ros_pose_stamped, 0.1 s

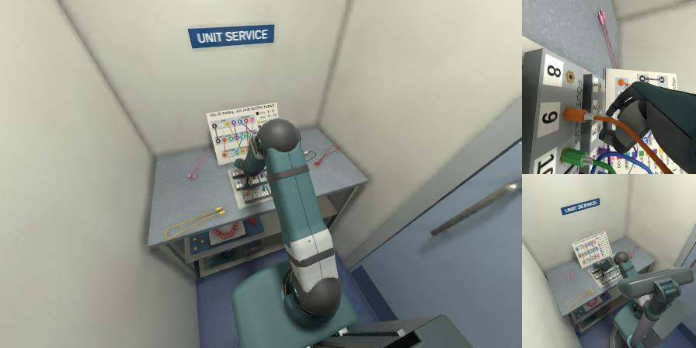R 694 2 53, 44 -44 -78, 78 62 8, 1, tips 16 34 106, 18 56 110, 6 45 65. Base. Head -19 47. Camera 15 147 740, 65 -22 -73, -32 -95 0
pose: {position: {x: 0.6944, y: 0.0021, z: 0.0529}, orientation: {x: 0.421, y: 0.845, z: -0.106, w: 0.311}}
gripper: {position: 0.0010}
thumb: {thumb_x: 0.0161, thumb_y: 0.0343, thumb_z: 0.1065}
index: {index_x: 0.0183, index_y: 0.0560, index_z: 0.1097}
middle: {middle_x: 0.0064, middle_y: 0.0447, middle_z: 0.0650}
base: {forward: 0.0000, left: 0.0000, turn_left: 0.000}
head: {pan: -0.327, tilt: 0.820}

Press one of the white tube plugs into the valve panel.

pose: {position: {x: 0.7078, y: 0.0108, z: 0.0549}, orientation: {x: 0.416, y: 0.849, z: -0.104, w: 0.310}}
gripper: {position: 0.0001}
thumb: {thumb_x: 0.0181, thumb_y: 0.0383, thumb_z: 0.1055}
index: {index_x: 0.0191, index_y: 0.0504, index_z: 0.1068}
middle: {middle_x: 0.0064, middle_y: 0.0447, middle_z: 0.0659}
